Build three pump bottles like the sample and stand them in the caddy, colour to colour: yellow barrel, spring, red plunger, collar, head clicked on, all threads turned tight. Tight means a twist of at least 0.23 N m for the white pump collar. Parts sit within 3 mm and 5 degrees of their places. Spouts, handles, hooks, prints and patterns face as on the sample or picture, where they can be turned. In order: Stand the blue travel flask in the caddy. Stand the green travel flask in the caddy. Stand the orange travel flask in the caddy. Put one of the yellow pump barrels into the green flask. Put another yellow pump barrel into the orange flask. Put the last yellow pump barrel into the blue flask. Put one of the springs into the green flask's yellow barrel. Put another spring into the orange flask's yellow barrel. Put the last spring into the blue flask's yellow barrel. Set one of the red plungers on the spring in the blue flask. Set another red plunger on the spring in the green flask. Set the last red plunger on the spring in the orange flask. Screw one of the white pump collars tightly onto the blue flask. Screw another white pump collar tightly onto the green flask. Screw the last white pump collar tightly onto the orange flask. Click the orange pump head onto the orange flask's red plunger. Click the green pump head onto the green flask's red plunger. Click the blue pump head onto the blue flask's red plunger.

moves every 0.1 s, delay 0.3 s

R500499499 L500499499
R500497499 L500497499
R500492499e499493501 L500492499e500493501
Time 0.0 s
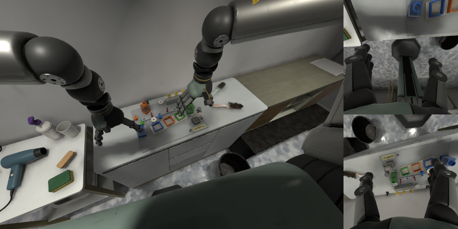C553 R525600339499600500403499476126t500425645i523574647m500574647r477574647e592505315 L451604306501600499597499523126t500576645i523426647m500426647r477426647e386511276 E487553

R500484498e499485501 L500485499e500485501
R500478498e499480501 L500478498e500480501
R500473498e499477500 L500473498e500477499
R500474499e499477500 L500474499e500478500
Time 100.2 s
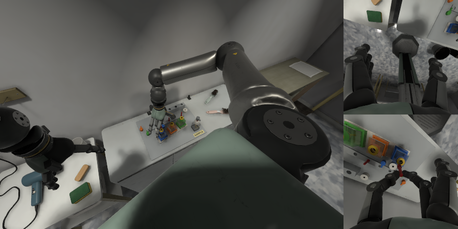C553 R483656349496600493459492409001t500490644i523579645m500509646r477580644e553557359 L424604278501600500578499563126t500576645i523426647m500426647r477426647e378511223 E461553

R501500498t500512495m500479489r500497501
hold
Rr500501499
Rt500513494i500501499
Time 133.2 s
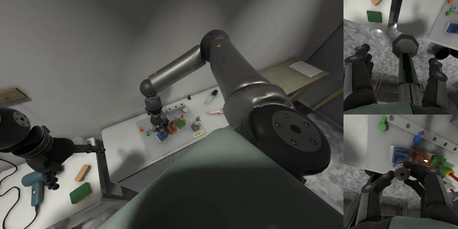C553 R482661347507600502561494579030t500478645i523515645m500526647r477514645e537548359 L424604278501600500578499563126t500576645i523426647m500426647r477426647e378511223 E461553

R500504499
R500504499t500512496m500481494
R501504499
R501505499
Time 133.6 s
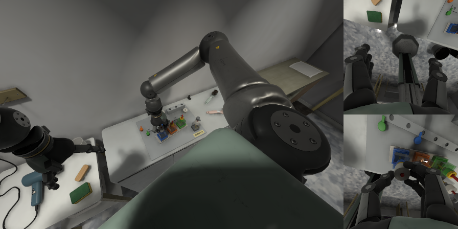C553 R482663347507600502561494579030t500478645i523515645m500526647r477514645e536550359 L424604278501600500578499563126t500576645i523426647m500426647r477426647e378511223 E461553

R500505500
R500504500
R501504499
R501504498
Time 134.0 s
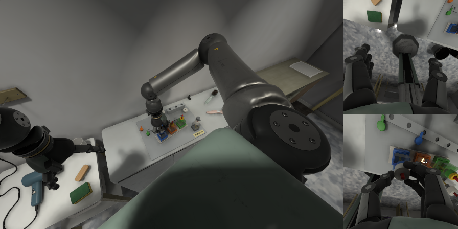C553 R482666347507600502561494579030t500478645i523515645m500526647r477514645e536551359 L424604278501600500578499563126t500576645i523426647m500426647r477426647e378511223 E461553

R500504499
R500504499
R500504499
R500499499
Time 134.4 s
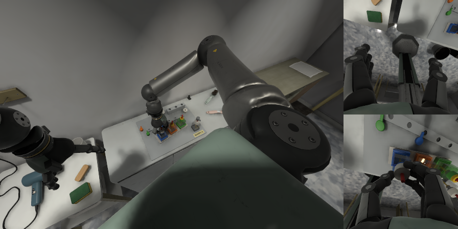C553 R482668347507600502561494579030t500478645i523515645m500526647r477514645e535552359 L424604278501600500578499563126t500576645i523426647m500426647r477426647e378511223 E461553

hold
Ri500499500m500480494r500499500
R501499499
hold
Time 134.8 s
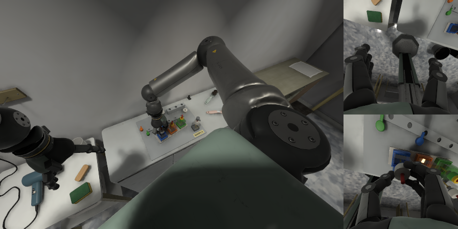C553 R482668347507600502561494579030t500479645i523515645m500526647r477514645e535553359 L424604278501600500578499563126t500576645i523426647m500426647r477426647e378511223 E461553

hold
R500500499500515500500
R500500500500531500500
R500499500501543500500t500511497m500481495
R500500501501551500500
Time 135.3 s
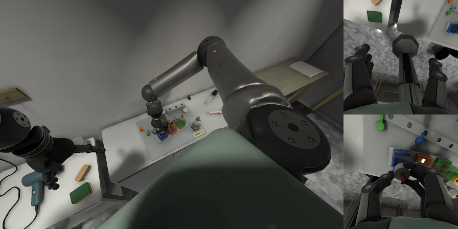C553 R482668347507600502568494573030t500479645i523515645m500526647r477514645e536553359 L424604278501600500578499563126t500576645i523426647m500426647r477426647e378511223 E461553

R500500501501554500500
R501500501500555499500e507508500
R501500501500556499500t500510497m500483495r500501500
R501500500500555500500m500485496
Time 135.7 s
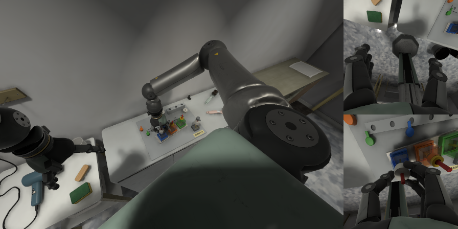C553 R482668348506600497599494511030t500478645i523515645m500526647r477514645e539558359 L424604278501600500578499563126t500576645i523426647m500426647r477426647e378511223 E461553

R502500500501555500500t500509497i500501500
R502500500501554499500m500483495r500501500
R502500500500555499500m500482494e512507498
R503500499500555500500
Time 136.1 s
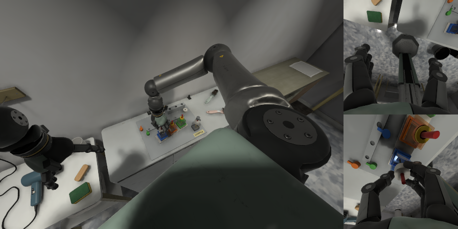C553 R482667348502600493581494442030t500478645i523515645m500527647r477514645e545561359 L424603278501600500578499563126t500576645i523426647m500426647r477426647e378511223 E461553

R502500498500556500500t500511497i500498500r500499500
R502500498500556500500t500513496i500497499m500481494
R502500498500555500500t500514495r500498499e509506498
R502500497500556499500
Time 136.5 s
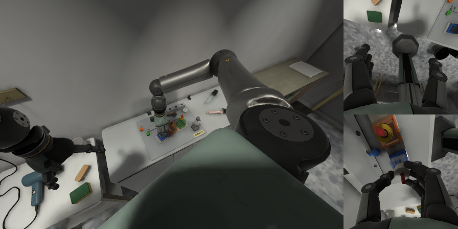C553 R483668349497600494512494401030t500478645i523515645m500526647r477515645e552565358 L424605278501600500578499563126t500576645i523426647m500426647r477426647e378512223 E461553

R502500497500556499500t500513496r500499500
R501500497500555500500i500499500
R501500497501555500500
R501499497501555500500e497506499
